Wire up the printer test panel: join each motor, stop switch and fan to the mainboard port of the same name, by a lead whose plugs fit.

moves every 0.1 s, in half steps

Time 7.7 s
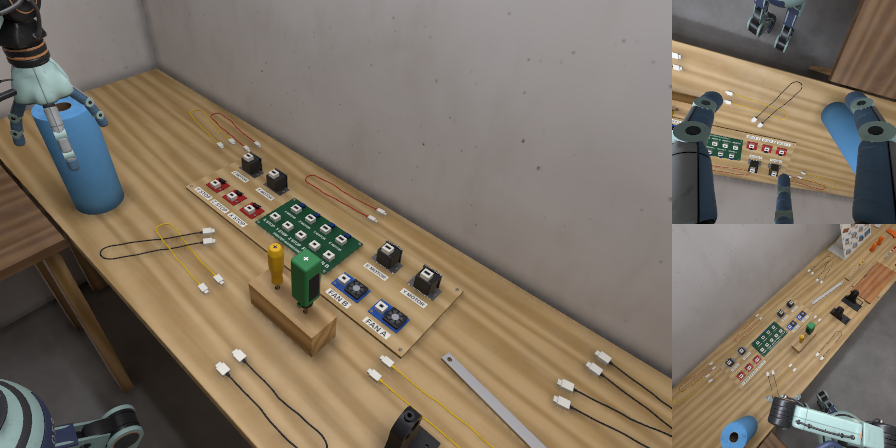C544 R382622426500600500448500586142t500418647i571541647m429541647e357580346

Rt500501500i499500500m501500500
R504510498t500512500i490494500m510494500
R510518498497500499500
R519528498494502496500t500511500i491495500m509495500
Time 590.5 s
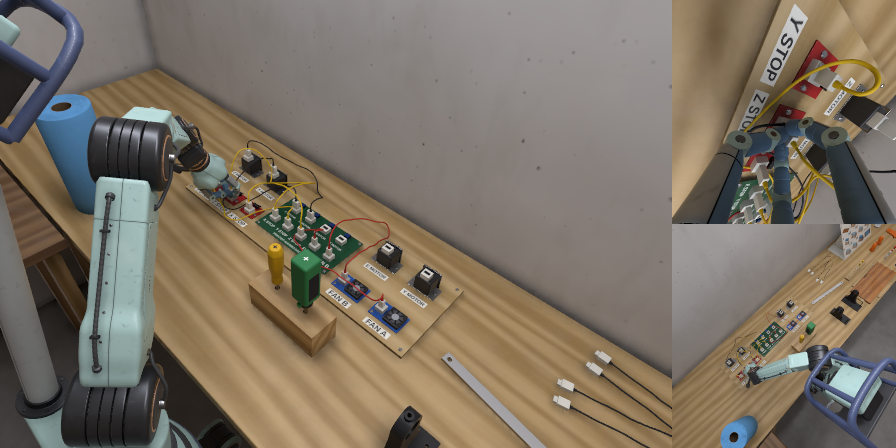C544 R437699484529589534563455563003t500498643i512503645m487504644e430601387

R501494502
hold
hold
R500500500
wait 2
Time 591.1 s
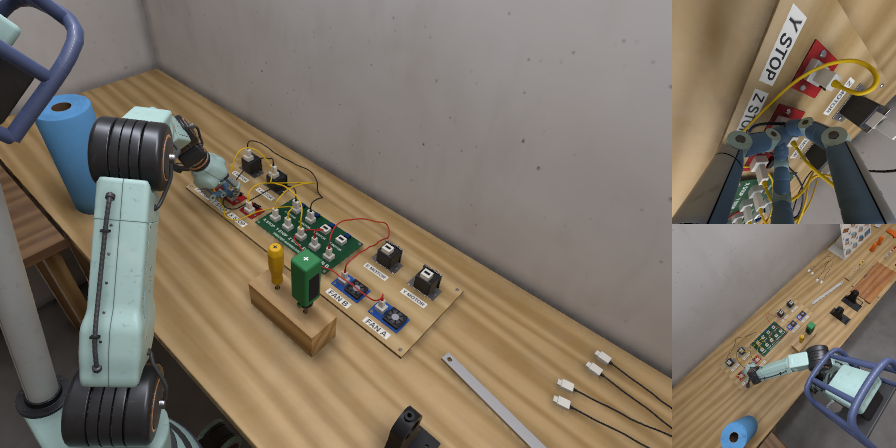C544 R437699484529589534563455564003t500498643i512503645m487503644e430601387

hold
Rt500511494m520492488
R500498500t500506496i483494490m516494491
Rt500494501i494500497m506500498
Rt500483503i504506501m497506502
R500498500t500482503i506507501m495507502
R500498500t500486503i506508502m495508502
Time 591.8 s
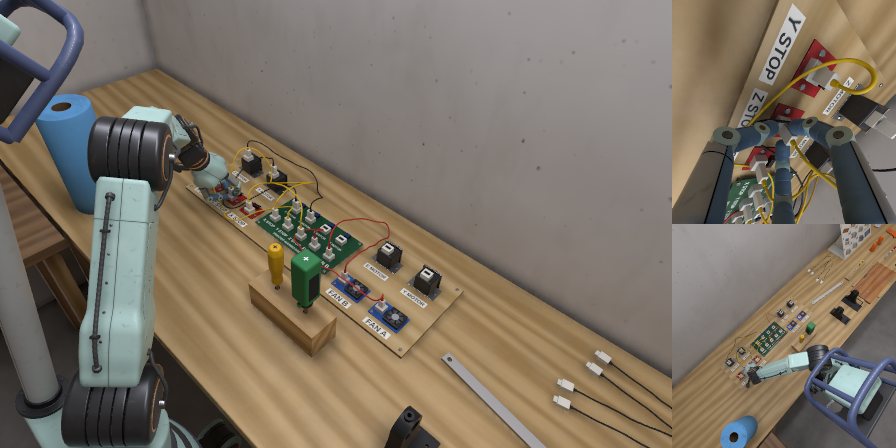C544 R437698484529589534563455563020t500482646i516508646m484508646e430601387

Rt500494501i505506501m496506501
Ri502502500m499502500
hold
Ri499499500m501499500
R500502500
hold
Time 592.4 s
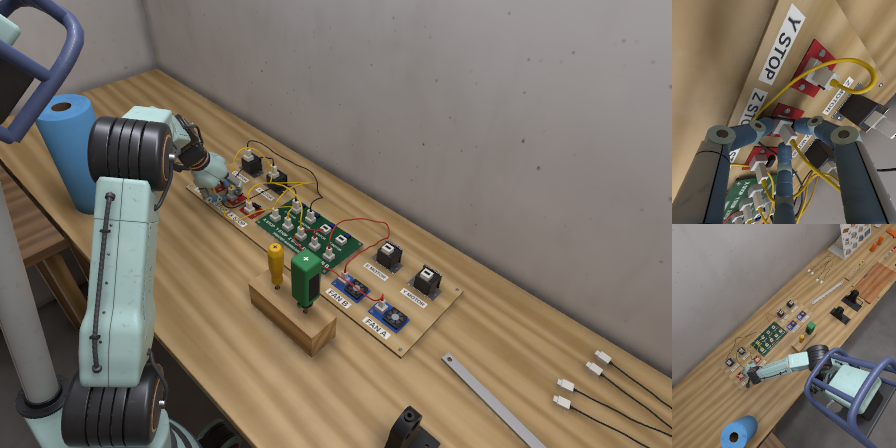C544 R437698484529589534563455563027t500479647i519511646m482511647e430601387

Rm500499500
R493486490
R486466480
R490440469
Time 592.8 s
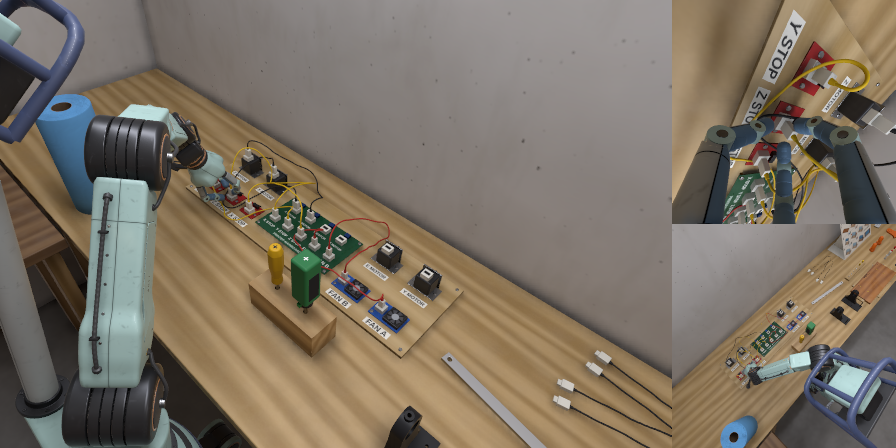C544 R435695482529589534563455563026t500479647i518511646m482511647e430599384

R504422461
R525416453
R544422453
R556428454499500498500
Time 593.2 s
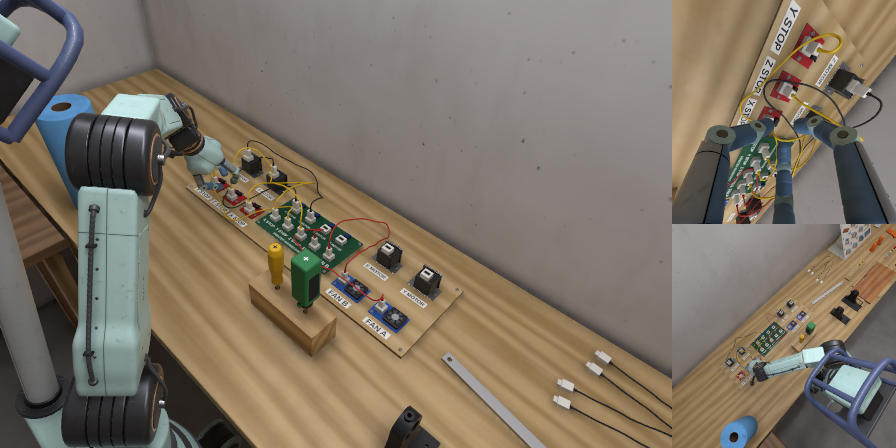C544 R440678473529589535563455563026t500479647i518511646m482511647e433590371

R560430454
R560430454
R559430455
R559430455
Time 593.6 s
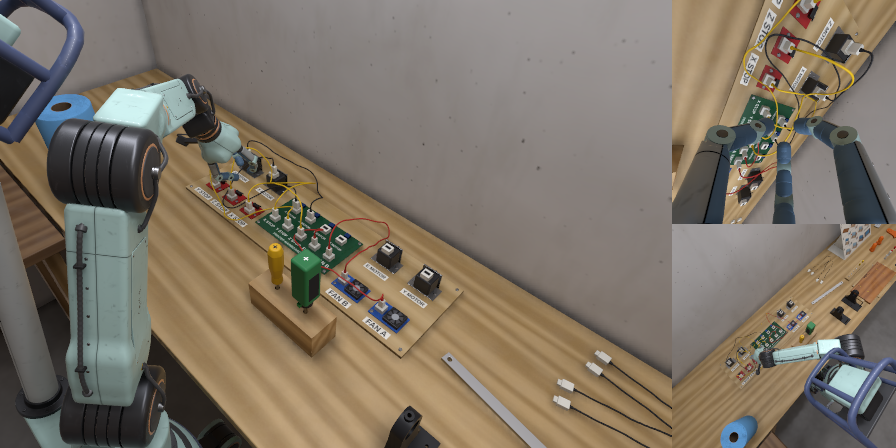C544 R453663463529589535563455564026t500479647i518511646m482511647e436585357

R560428454
R560430454
R559430455
R559430455
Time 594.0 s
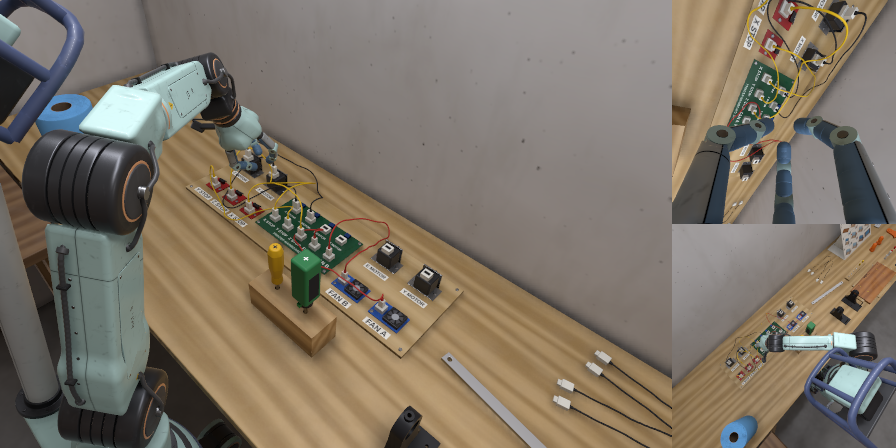C544 R466647453529589535563455564026t500479647i518511646m482511647e437582345

R559430455
R548442465
R535460475
R518480487
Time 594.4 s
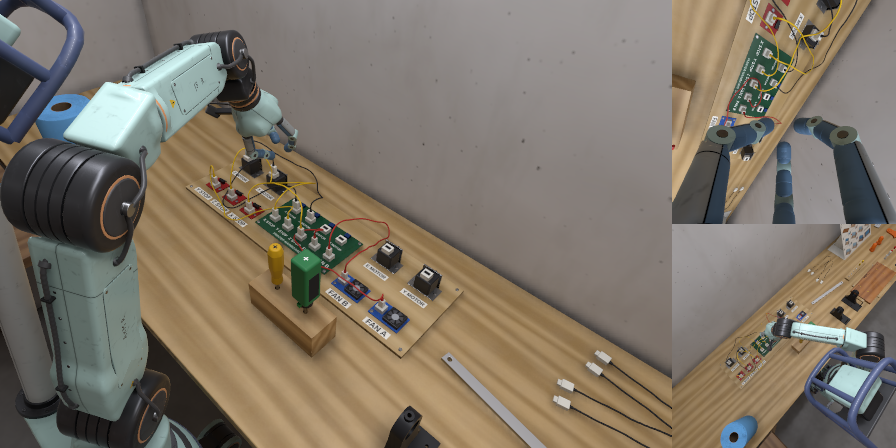C544 R477635445529589535563455564026t500479647i518511646m482511647e436581339

R506492495
R500498500500500500500
hold
hold
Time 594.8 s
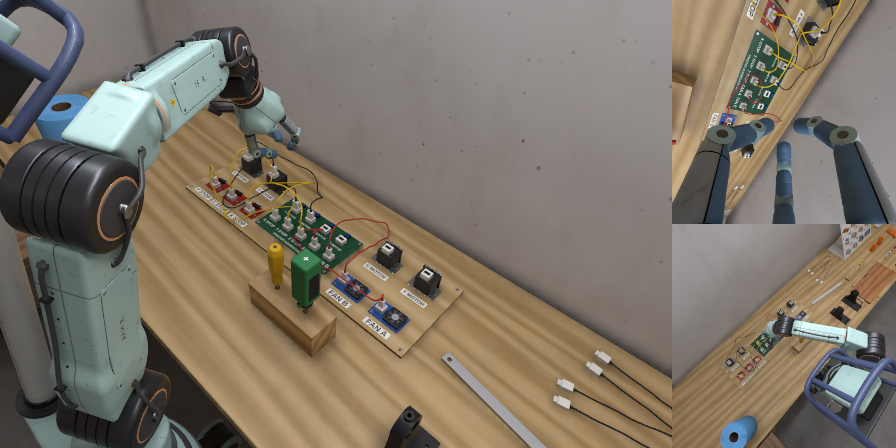C544 R477634445529589534563455564026t500479647i518511646m482511647e436581339

B494499500
B482496500
B468492500
B456489500
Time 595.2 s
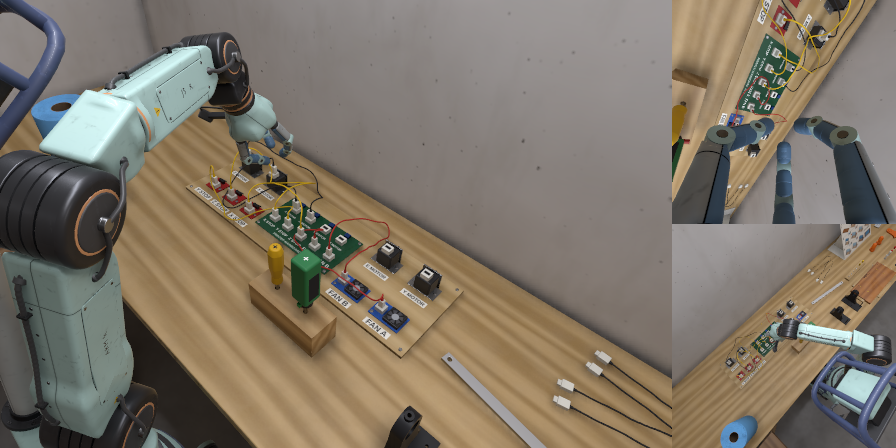C544 R473634437529589534563455564026t500479647i518511646m482511647e432581333

B447487499
R499500498 B442486499
B442486499
B448487500
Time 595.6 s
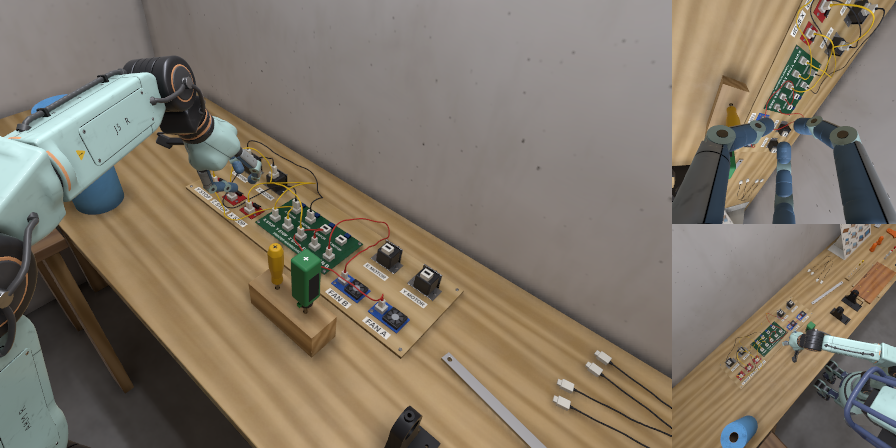C544 R460633414529589535563455563026t500479647i518511646m482511647e420581311

B456489500
B467492500
B480495500
hold
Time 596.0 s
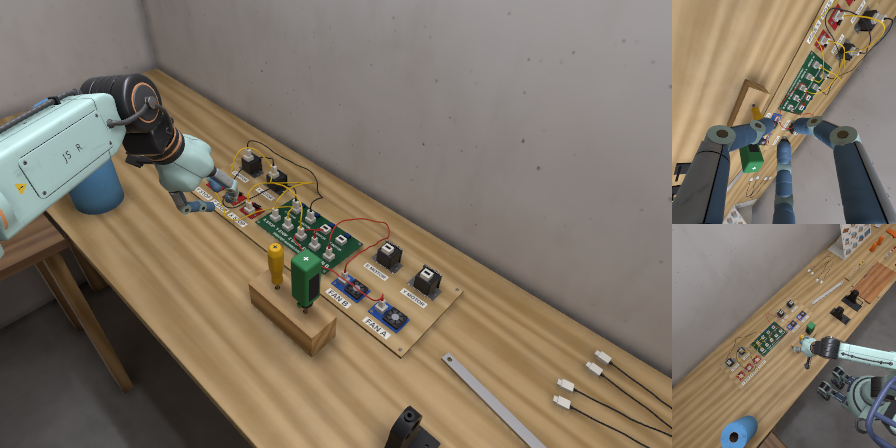C544 R453633402530589535563454563026t500479647i518511646m482511647e412581298

B501498500
B502496500
B501492500
B499489500
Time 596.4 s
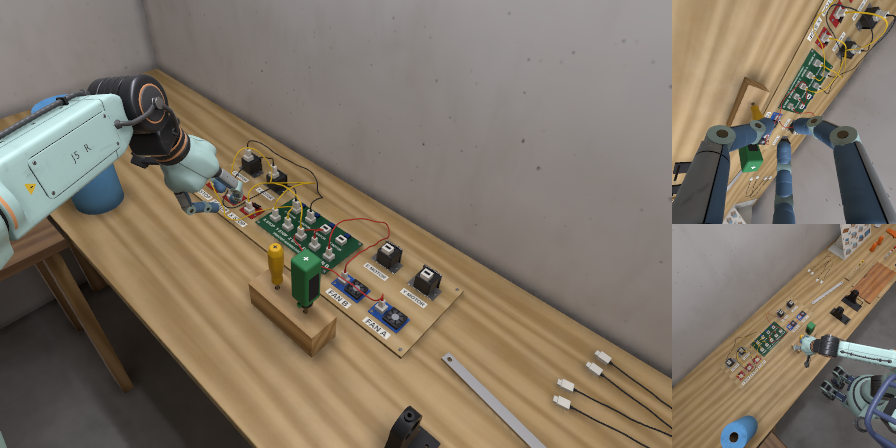C544 R456634402529589534563455563026t500479647i518511646m482511647e414581297

B499487500
B499484500
B500481500
B500479500
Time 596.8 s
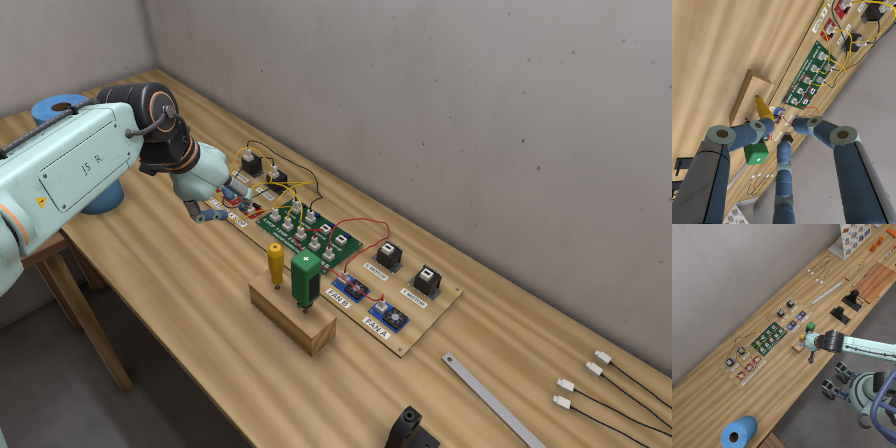C544 R461634397529589534563455563026t500479647i518511646m482511647e418581292

R502500499 B500477500
B500475501
B500473501
B500470500
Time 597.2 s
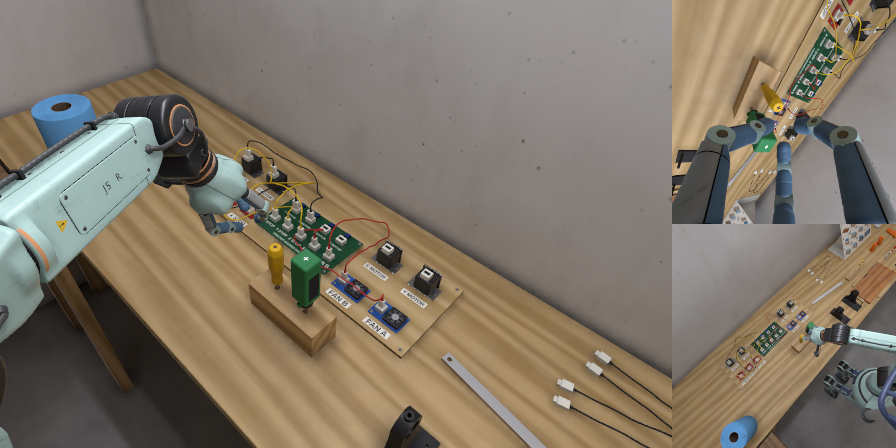C544 R469634389529589534563455564026t500479647i518511646m482511647e426581285

B500468500
B500467501
B500466501
B500465500
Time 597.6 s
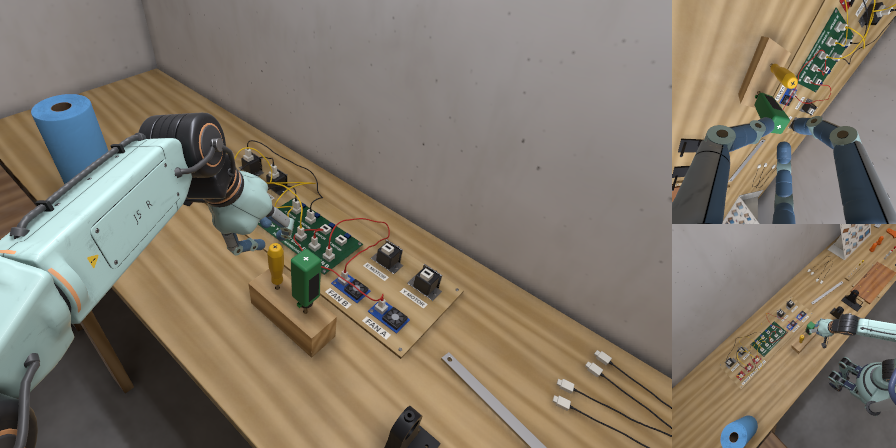C544 R479634379529589534563455564026t500479647i518511646m482511647e436581275

B500463500
B500461501
B500461501
B500461500
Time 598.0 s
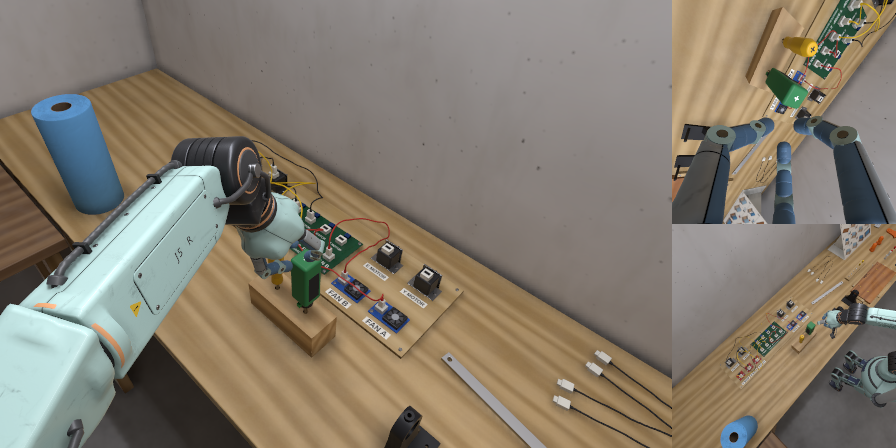C544 R491634368529589535562455564026t500479647i518511646m482511647e448581263

B500461500
B500459501
B500460501
B500460500
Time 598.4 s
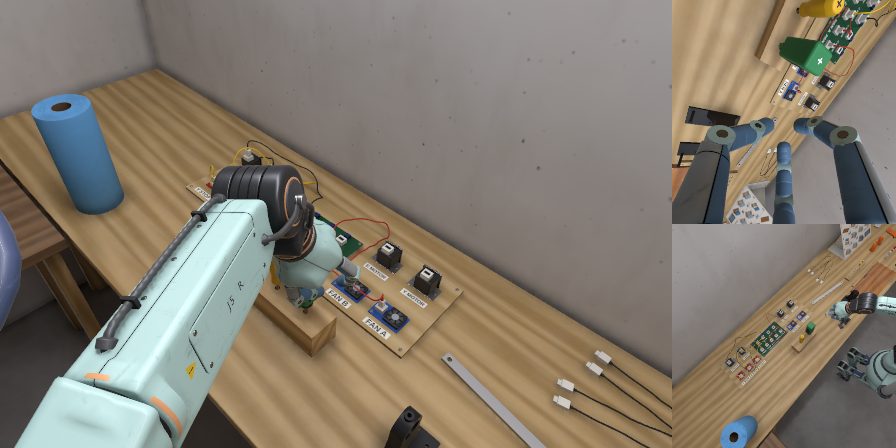C544 R504634356529589535562455564026t500479647i518511646m482511647e461581251

B500461500
B500462501
B500462501
B500463500
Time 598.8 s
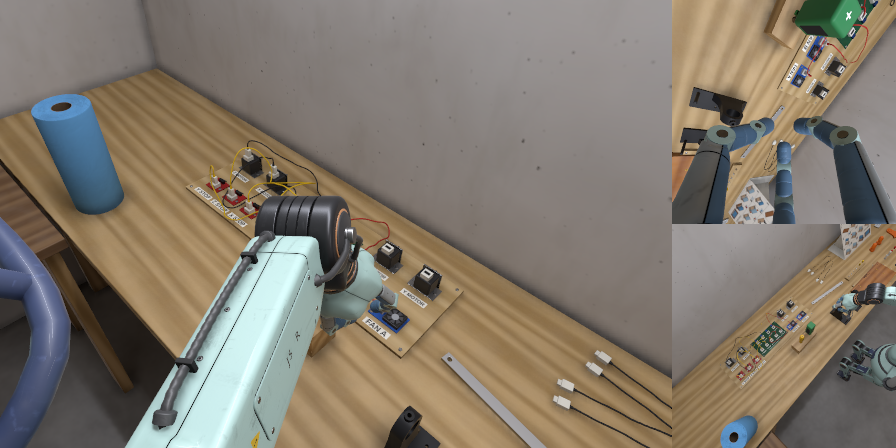C544 R515634344529589535562455564026t500479647i518511646m482511647e473581240

B500464500
B500465501
B500467501
B500469500
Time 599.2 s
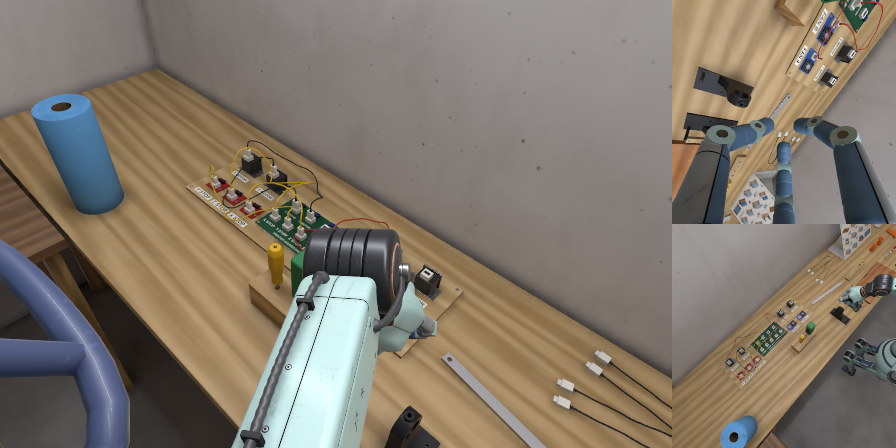C544 R526634334529589535562455564026t500479647i518511646m482511647e484581229

B500470500
B500472500
B500475501
B500477501
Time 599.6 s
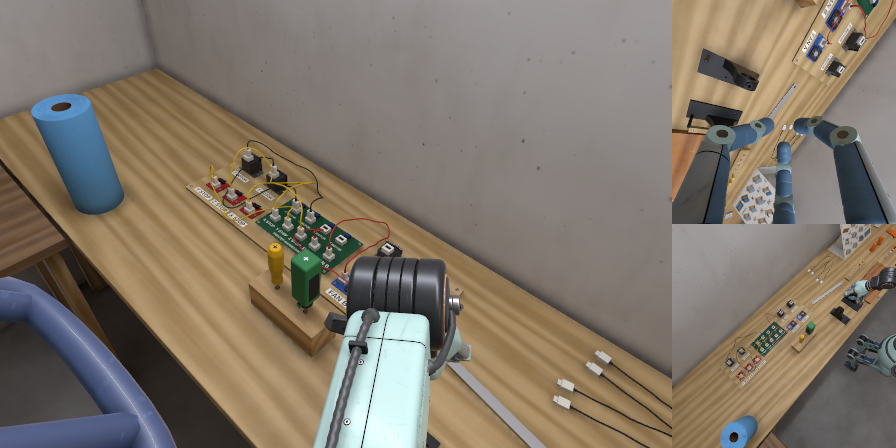C544 R535634326529589535562455564026t500479647i518511646m482511647e493581221

B500479500
B500481500
B500484500
B500487500
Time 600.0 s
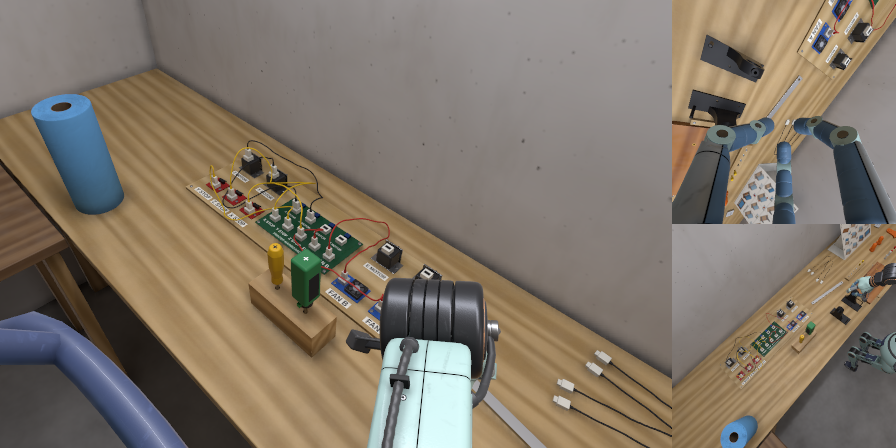C544 R540634321529589535562455564026t500479647i518511646m482511647e499581215

B500490500
B500492500
B500495500
hold
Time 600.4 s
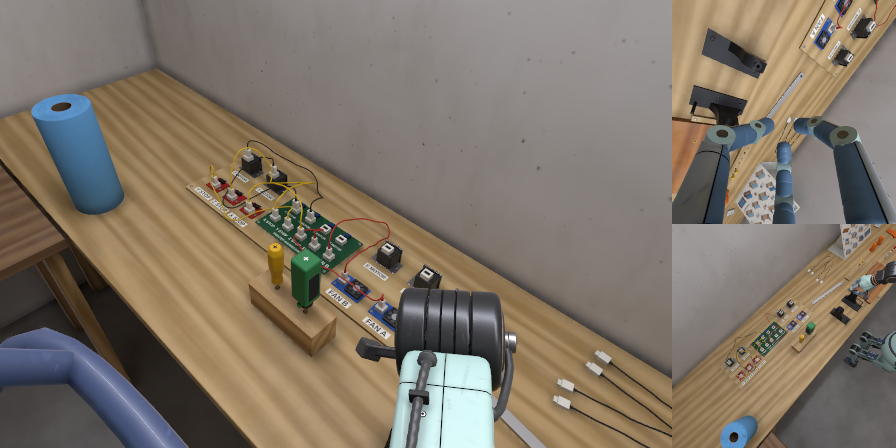C544 R543634319529589535562455564026t500479647i518511646m482511647e502581213

B505499500
B516498501
B530496501
B543494500
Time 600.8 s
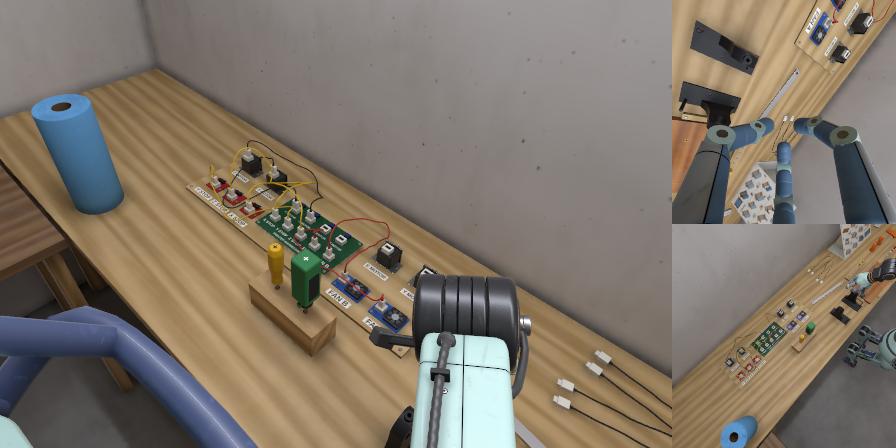C544 R549634324529589535562455564026t500479647i518511646m482511647e507581217

B552493500
B558492501
B560491501
B561491501
